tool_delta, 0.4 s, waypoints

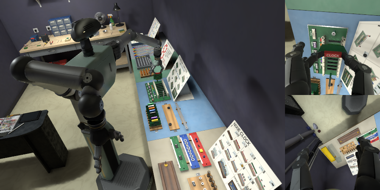R -211 602 474, 0 100 0, 34 0 94, 126, tips 0 -75 145, 23 74 147, 0 74 147, -23 74 147. L 21 1029 1752, -7 100 0, 99 7 13, 44, tips 0 33 145, 23 -79 145, 0 -29 146, -23 -78 145. Base. Camera 1188, -8 59 80, 99 13 0

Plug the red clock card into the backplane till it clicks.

R500499500500500500500 L500501514500501500485t500483496i500499500m500524492r500500500 B500500500
